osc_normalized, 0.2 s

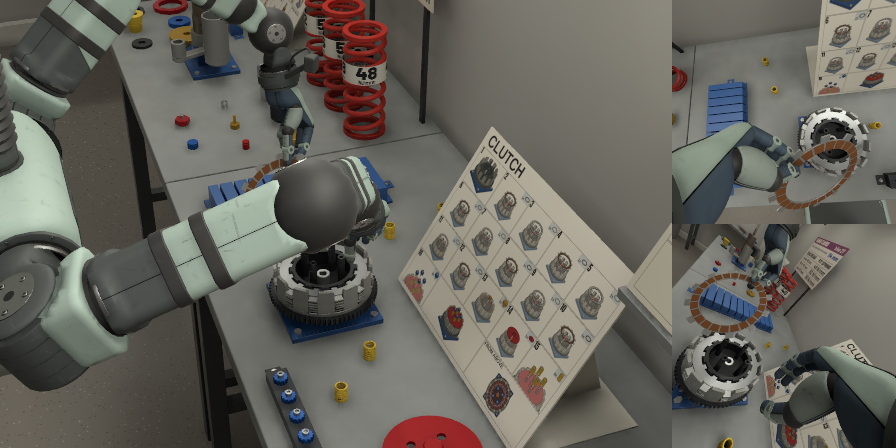R 510 67 192, -3 19 -98, 64 76 13, 30, tips 13 18 104, 20 60 105, 5 61 105, -8 34 56. L 479 283 219, -39 -60 -69, -63 -37 68, 0, tips 13 -34 104, 20 -43 105, 6 -43 105, -8 -36 47. Base. Camera 99 -1050 1054, 27 78 -57, 94 -33 -1

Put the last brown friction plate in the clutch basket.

[0.000, 0.000, 0.000, 0.000, 0.000, 0.000, 0.27, 0.000, 0.000, 0.000, 0.000, 0.000, 0.000, 0.000, 0.000, 0.000, 0.000, 0.000, 0.000, 0.044, -0.054, -0.083, -0.111, 0.139, 0.136, 0.99, 0.000, 0.000, 0.000, 0.000, 0.000, 0.000, 0.000, 0.000, 0.000, 0.000, 0.000, 0.000, 0.000, 0.000, 0.000]
